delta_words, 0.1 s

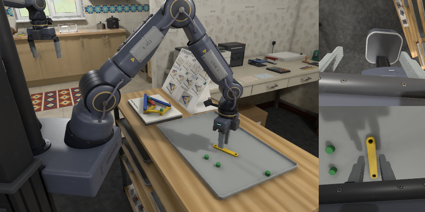R 239 495 707, 0 100 0, 67 1 74, 27. L -533 209 1033, 0 100 0, 99 0 -14, 110. Base. Camera 536, -1 42 91, 100 2 0

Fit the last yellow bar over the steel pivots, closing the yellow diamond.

R down 15 L tipaway 0 B500500500
